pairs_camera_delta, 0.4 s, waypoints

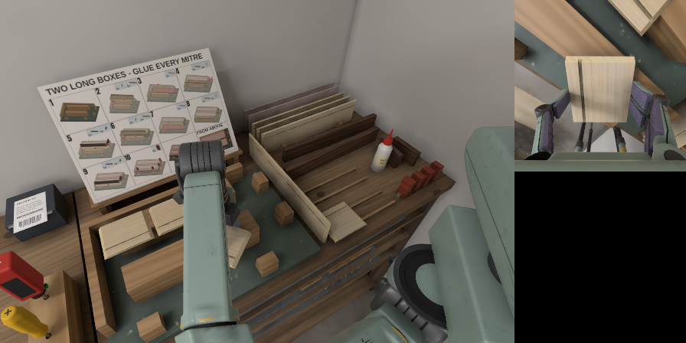R -83 156 648, 2 70 71, 37 -67 64, 91. Base. Camera 693, -1 -70 -71

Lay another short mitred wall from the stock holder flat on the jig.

position x=-97 y=+32 z=-29 rotation rx=-0.4 ry=-20.7 rz=-20.1 grip=-11 | base forward=+0 left=+0 turn_left=+0.0
